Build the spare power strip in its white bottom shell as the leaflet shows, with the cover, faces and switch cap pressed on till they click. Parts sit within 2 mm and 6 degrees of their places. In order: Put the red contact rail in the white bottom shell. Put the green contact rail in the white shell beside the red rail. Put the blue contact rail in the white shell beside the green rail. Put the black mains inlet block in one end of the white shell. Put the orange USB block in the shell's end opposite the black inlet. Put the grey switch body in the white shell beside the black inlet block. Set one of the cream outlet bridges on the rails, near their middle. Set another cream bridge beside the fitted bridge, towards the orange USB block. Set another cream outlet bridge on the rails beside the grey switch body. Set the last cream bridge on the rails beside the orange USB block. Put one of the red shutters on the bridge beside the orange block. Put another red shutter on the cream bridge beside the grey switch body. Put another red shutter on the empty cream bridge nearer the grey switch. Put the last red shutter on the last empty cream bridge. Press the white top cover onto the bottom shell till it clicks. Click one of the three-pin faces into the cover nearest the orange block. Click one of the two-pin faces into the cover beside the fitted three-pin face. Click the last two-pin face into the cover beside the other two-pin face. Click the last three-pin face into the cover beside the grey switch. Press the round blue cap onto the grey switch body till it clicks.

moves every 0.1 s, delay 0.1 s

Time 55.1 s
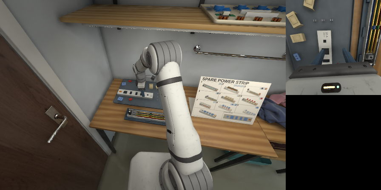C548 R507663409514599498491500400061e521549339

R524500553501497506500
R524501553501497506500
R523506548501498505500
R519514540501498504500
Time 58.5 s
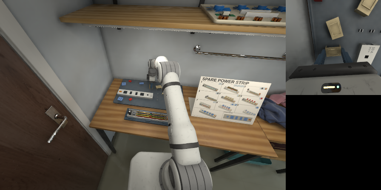C548 R523678443500600500497500400050e532579360

R500483500
R500472499
R500466496
R498465485
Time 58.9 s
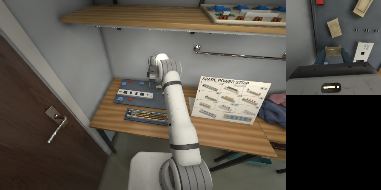C548 R523670443500600500497500400050e532576359

R496470472500501500500
R494480458500502500500
R493490450499503500500
R492497445499503500500
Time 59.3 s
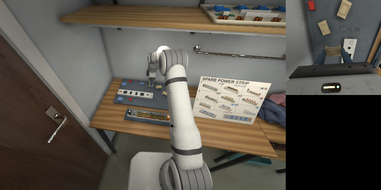C548 R521660428500600500495500400050e532556347

R492499444499503500500
R492499444
R492499444499502500500
R492499444500503500500
